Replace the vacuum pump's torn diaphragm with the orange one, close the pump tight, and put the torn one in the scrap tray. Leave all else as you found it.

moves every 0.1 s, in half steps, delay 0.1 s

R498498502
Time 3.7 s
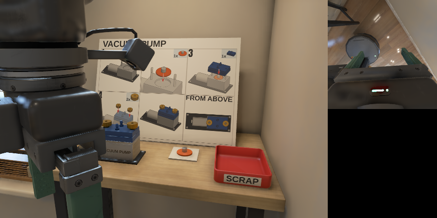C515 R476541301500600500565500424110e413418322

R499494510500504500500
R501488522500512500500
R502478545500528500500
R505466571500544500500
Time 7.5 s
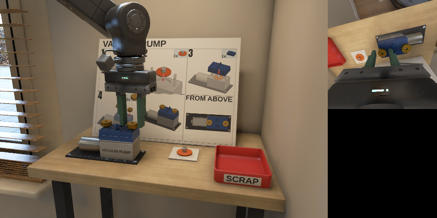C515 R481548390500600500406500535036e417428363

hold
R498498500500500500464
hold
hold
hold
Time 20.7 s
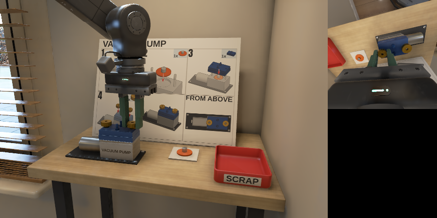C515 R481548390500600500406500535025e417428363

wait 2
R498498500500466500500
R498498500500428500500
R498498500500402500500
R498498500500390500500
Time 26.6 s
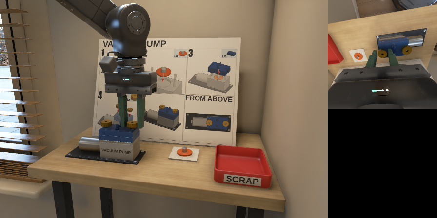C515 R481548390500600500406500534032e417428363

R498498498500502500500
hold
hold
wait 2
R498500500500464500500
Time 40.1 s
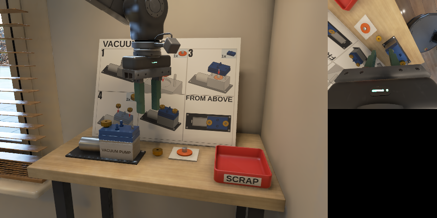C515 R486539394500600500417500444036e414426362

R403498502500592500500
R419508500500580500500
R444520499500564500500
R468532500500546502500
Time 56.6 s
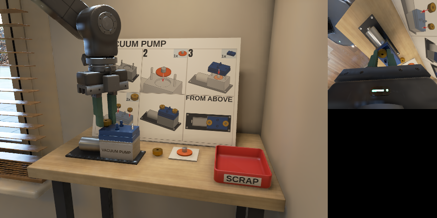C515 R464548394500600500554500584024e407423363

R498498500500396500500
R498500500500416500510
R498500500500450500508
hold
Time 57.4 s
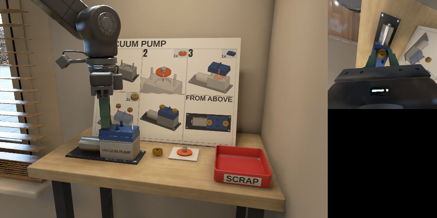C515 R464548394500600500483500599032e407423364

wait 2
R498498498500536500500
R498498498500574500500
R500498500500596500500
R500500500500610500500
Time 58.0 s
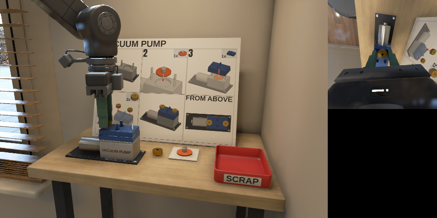C515 R464548394500600500520500598032e407423363

R498500498500616500500
R498498498500616500500
R498498500500618498500
R498498500500618500500
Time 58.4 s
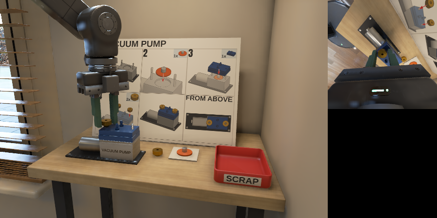C515 R464548394500600500588500547032e407423363

R498498500500616500500
R498498498500618500500
R498500498500618500500
R498500498500616500500
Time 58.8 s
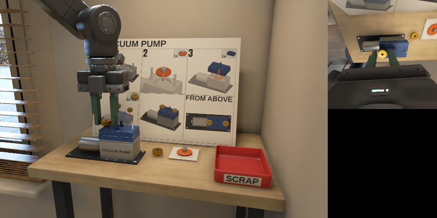C515 R464548394500600500592500460032e407423363

R498498500500616500500
R498498500500618500500
R498498500500618500500
R498498498500618500500
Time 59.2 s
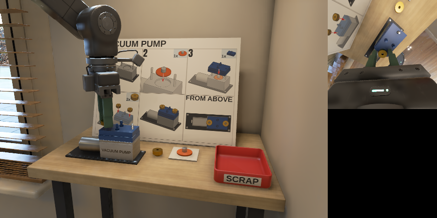C515 R464548394500600500526500403032e407423363

R498498498500618500500
R498498498500616500500
R498500500500616498500
R498500500500618498500
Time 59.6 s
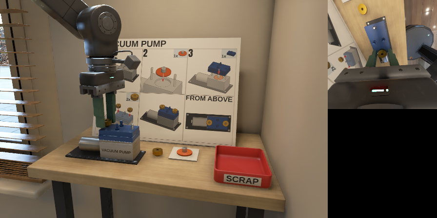C515 R464548394500600500441500419032e407423363

R498498500500618500500
R500498498500614500500
R500498498500602500500
R498498498500584500468
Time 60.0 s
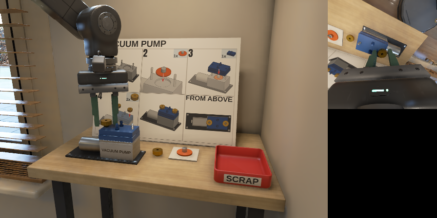C515 R464548394500600500401500484032e407423364

R498498500500550498500
hold
hold
hold
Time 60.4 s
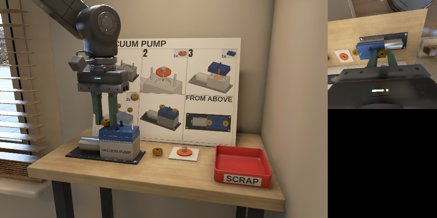C515 R464548394500600500403500524025e407423363

hold
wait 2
R498500498500466500500
R498500498500428500500
R498500498500402500500
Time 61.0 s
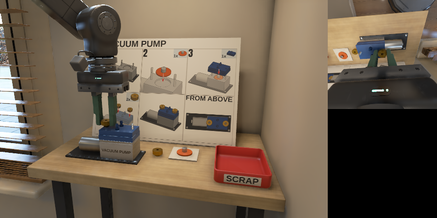C515 R464548394500600500400500506024e407423363

R498500498500390500500
R498500498500384500500
R498500498500382500500
R498500498500382500500
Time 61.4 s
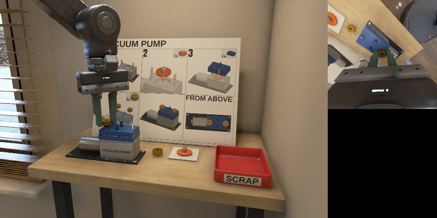C515 R464548394500600500429500430024e407423363

R498500498500384500500
R498500500500384500500
R498500500500382500500
R498500500500382500500
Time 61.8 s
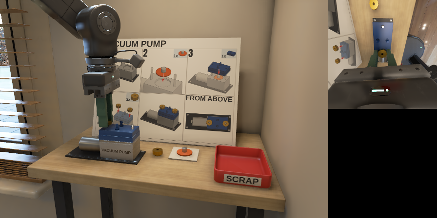C515 R464548394500600500510500401024e407423363

R498500500500382500500
R498500500500382500500
R498500500500382500500
R498498500500384500500
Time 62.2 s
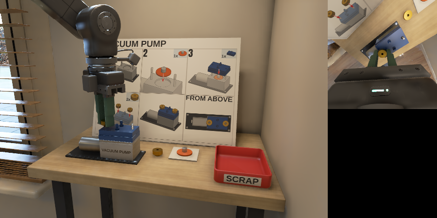C515 R464548394500600500584500446024e407423363

R498498500500384500500
R498500500500382500500
R498500500500382500500
R498500500500382500500
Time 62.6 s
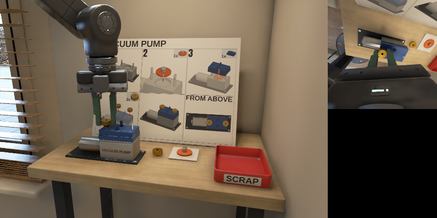C515 R464548394500600500598500521024e407423363

R498500500500382500500
R498500500500382500500
R498500500500386500500
R496500499500398500500
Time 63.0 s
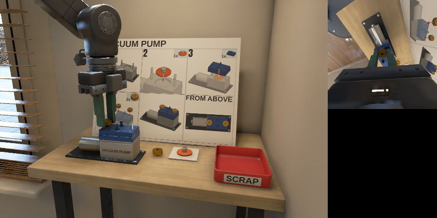C515 R464548394500600500534500594024e407423363

R496500499500416500510
R496500499500450500508
hold
R496500499500498500500
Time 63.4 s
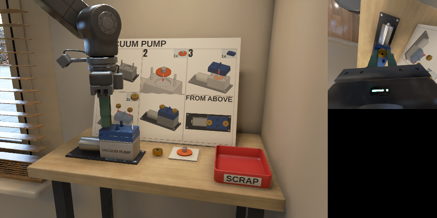C515 R464548394500600500483500599028e407423363

hold
hold
hold
hold
R500498498500536500500
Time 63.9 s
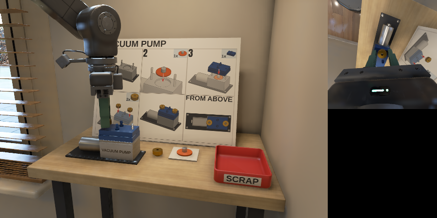C515 R464548394500600500483500599032e407423363

R500498498500574500500
R498498498500596500500
R498498500500610500500
R498498500500616500500
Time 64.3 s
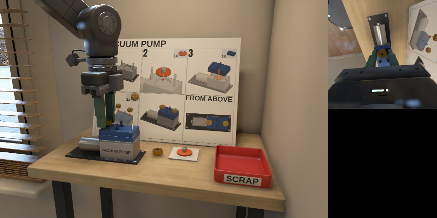C515 R464548394500600500540500592032e407423363

R498498500500618500500
R498498498500618500500
R498498498500616500500
R498500498500616500500
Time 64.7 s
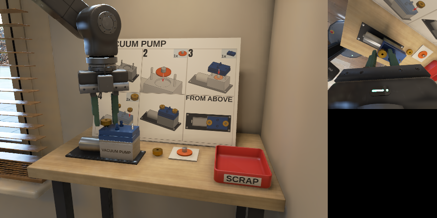C515 R464547394500600500599500515032e407423363

R498500500500618500500
R498498500500618500500
R498498498500618500500
R498498498500616500500
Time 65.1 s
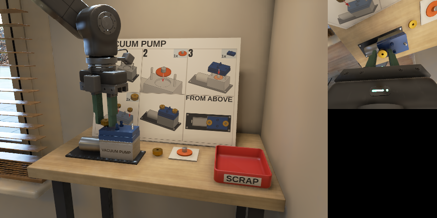C515 R464548394500600500573500432032e407423363

R498500500500616500500
R498500500500618500500
R498498498500618500500
R498498498500618500500
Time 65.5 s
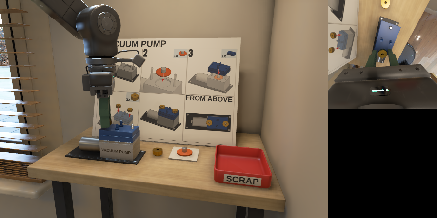C515 R464548394500600500493500400032e407423363

R500498500500618500500
R500498500500616500500
R498498498500616500500
R498498498500618500500
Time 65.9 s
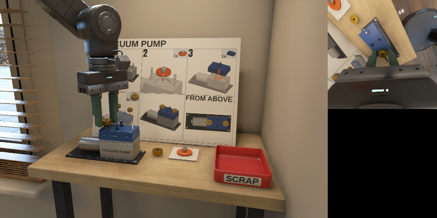C515 R464548394500600500418499443032e407423363

R498498498500616498500
R498500500500602498500
R498500500502584500468
R498498500502550500500
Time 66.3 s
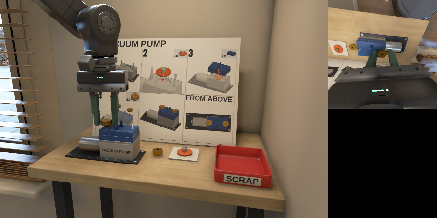C515 R464548394500600500402500517032e407423363

R498498498
hold
hold
hold
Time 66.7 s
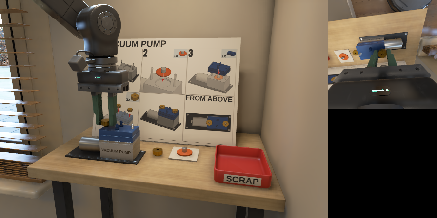C515 R464548394500600500403500524025e407423363

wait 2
R498498500500464500500
R498498500500426500500
R498498500500404500500
R498498500500390500500
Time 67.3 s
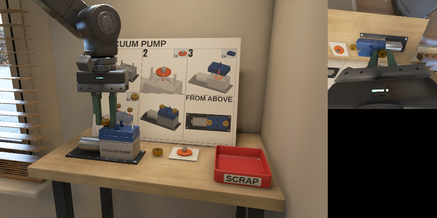C515 R464548394500600500401500488025e407423363

R498498500500384500500
R498498500500382500500
R498498500500382500500
R498498500500384500500
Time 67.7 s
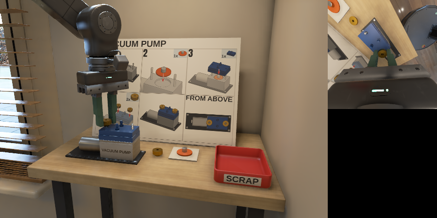C515 R464548394500600500437500422025e407423363

R498496500500384500500
R498496500500382500500
R498496500500382500500
R498496500500382500500
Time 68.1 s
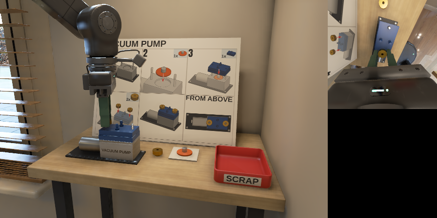C515 R464547394500600500522500402025e407423363

R498496500500382500500
R498496500502382500500
R498496500502384500500
R498496500500384500500
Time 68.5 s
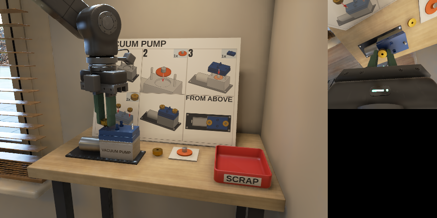C515 R464547394500600500594500467025e407423363

R498494500500382500500
R498494500500382500500
R498494500500382500500
R498494500500382500500
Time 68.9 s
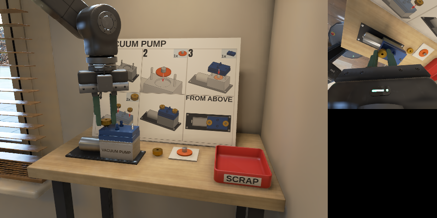C515 R464547394500600500585500553025e407423363

R498494500500384500500
R498494500500386500500
R498494500500396500500
R498494500500416500500
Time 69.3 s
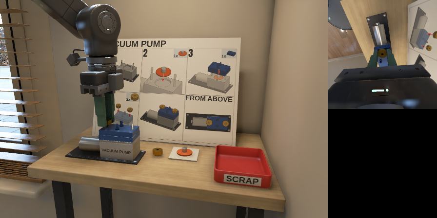C515 R464547394500600500524500597025e407423363

R498498498500452500500
R498500498500484500500
hold
hold
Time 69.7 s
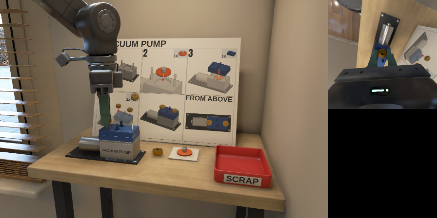C515 R464547394500600500484500599025e406422363

R498484500500504500500
R500470498500514500500
R511468491500546500500
R524474485500578500500
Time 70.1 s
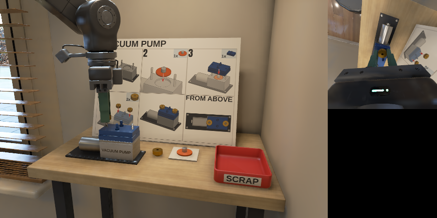C515 R464544394500600500488500599025e405421362

R539484481500598500500
R547494476500608500500
R550500474500610500500
R550498472500610500500
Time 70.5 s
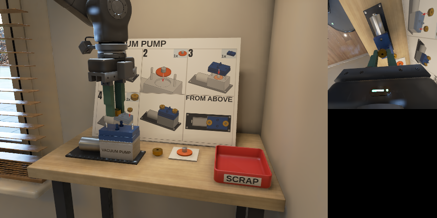C515 R474540389500600500564500577025e410423359

R550498472500612500500
R550498474500612498500
R548502474498610500500
R546508476500612500500
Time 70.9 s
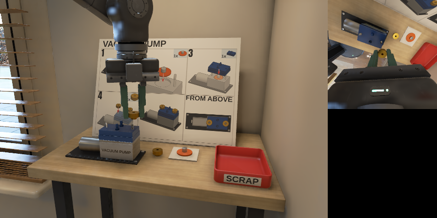C515 R485540384500600500600500503025e417426358

R537524483500612498500
R522540487500610500500
R509550493500610500500
R502554498500612500500
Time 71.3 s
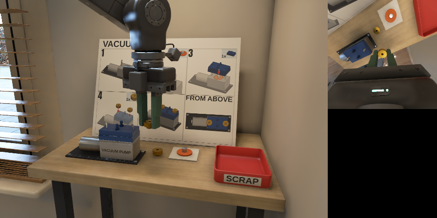C515 R492546381500600500575500434025e423430359

R498556500500612498500
R498556500500606498500
R498552500500580500500
R498546500500550500500
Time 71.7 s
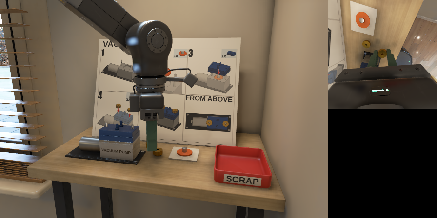C515 R493558380500600500501500400025e429435362

R498536500500524500500
R496524499500508500511
R498512500
R498502500
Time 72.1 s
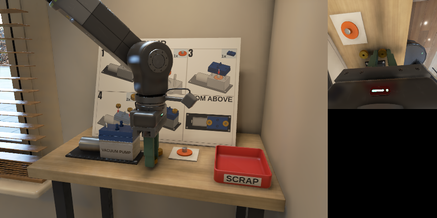C515 R492567380499600500477500403028e433440365

hold
hold
hold
R498486500
R498468500
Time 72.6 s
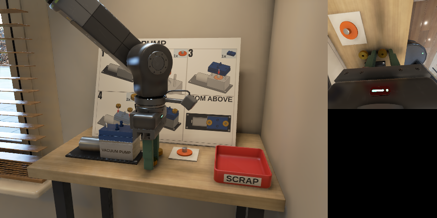C515 R492567380500600500478500403036e432439364

R498440498
R498420500
R494414501
R487422506500500500534
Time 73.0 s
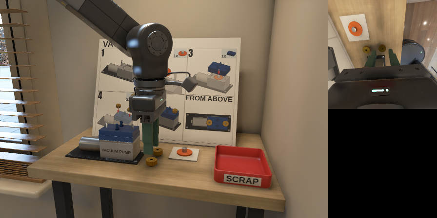C515 R492553380500600500478500403036e425432360

R472444516
R454468526
R435486538
R426498543
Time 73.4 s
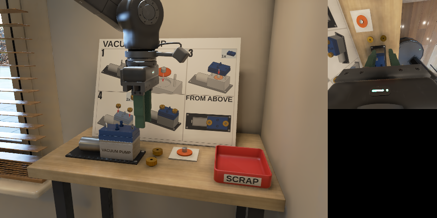C515 R485543385500600500478500403055e416426360

R437514536
R454526524
R476536513
R491536505
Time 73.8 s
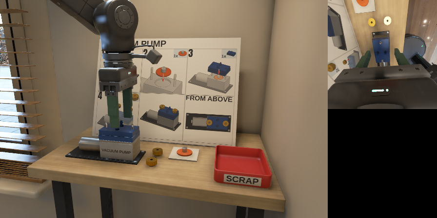C515 R473547392500600500478500403070e412425364

R496532499
R498524498
R498512498
hold
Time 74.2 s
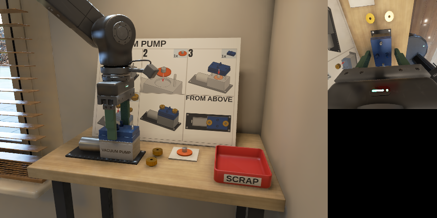C515 R472553392500600500478500403070e414427365

hold
R498498500500500500460
R498498500500500500460
R500500500500500500460
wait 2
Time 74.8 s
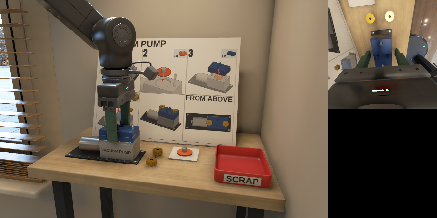C515 R472554392500600500478500403064e415428366

R498498498500500500460
R498498498500500500490
R498498500500500498490
R498498500500500498490
hold
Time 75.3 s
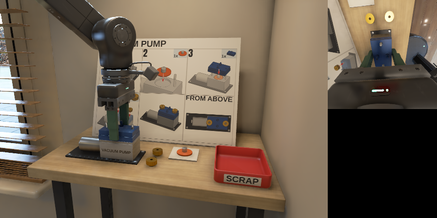C515 R472554392500600500478500403053e415428366

hold
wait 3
R498484500
R498468500
R498452498
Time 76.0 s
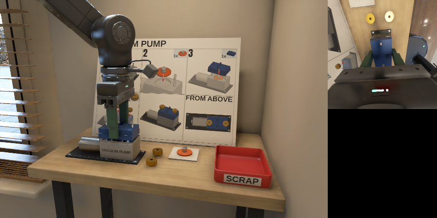C515 R472552392500600500478500403053e414427365

R500446498
R507446495
R517452490
R541468477
